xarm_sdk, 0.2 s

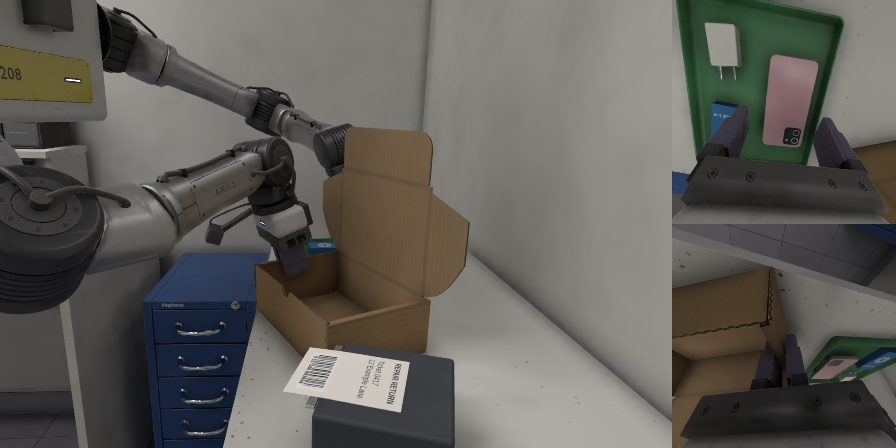R 472 20 845, 24 18 -96, -61 79 0, 9. L 564 221 860, 28 9 -96, 30 -95 -1, 80. Base. Camera 621 -644 1084, -12 96 -24, 99 13 3
right.set_servo_cartesian([471.7, 19.8, 845.2, -179.8, 17.2, -142.3])
right.set_gripper_position(82)
left.set_servo_cartesian([563.6, 220.8, 860.0, -179.7, -17.1, 17.4])
left.set_gripper_position(723)
base.move(0.0, 0.0, 0.0)

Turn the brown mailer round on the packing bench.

right.set_servo_cartesian([471.6, 21.9, 845.4, -180.6, 17.3, -146.5])
right.set_gripper_position(61)
left.set_servo_cartesian([563.7, 220.6, 860.0, -179.7, -17.1, 17.4])
